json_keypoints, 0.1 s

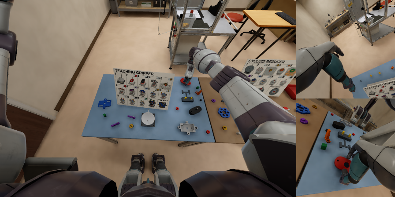R 701 -358 14, -2 0 -100, -91 42 2, 29, tips 24 25 135, 24 91 136, 9 56 79. L 663 182 652, 0 0 -100, -100 0 0, 85, tips 21 14 152, 22 -129 153, 8 -54 93. Base. Head 0 60. Camera 99 0 748, 50 0 -87, 0 -100 0
{"right": {"points": [703.3, -358.5, 134.5, 723.1, -368.4, 14.0, 678.9, -347.8, 15.0], "thumb": [23.9, 24.5, 135.4], "index": [24.4, 91.2, 136.1], "middle": [8.5, 56.1, 79.4]}, "left": {"points": [663.4, 181.9, 771.7, 610.4, 181.7, 651.9, 715.7, 181.8, 651.6], "thumb": [21.4, 13.9, 151.8], "index": [21.6, -129.3, 152.6], "middle": [8.5, -54.3, 93.1]}, "base": [0.0, 0.0, 0.000], "head": [-0.001, 1.051]}

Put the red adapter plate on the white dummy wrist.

{"right": {"points": [703.4, -358.5, 136.5, 716.0, -365.1, 16.2, 685.9, -351.1, 16.8], "thumb": [23.9, 28.5, 134.4], "index": [24.7, 87.2, 135.1], "middle": [8.5, 56.1, 79.3]}, "left": {"points": [663.5, 181.9, 771.2, 612.0, 181.8, 651.4, 714.2, 181.8, 651.1], "thumb": [21.4, 13.5, 151.9], "index": [21.6, -121.3, 154.6], "middle": [8.8, -54.2, 92.7]}, "base": [0.0, -0.1, 0.000]}
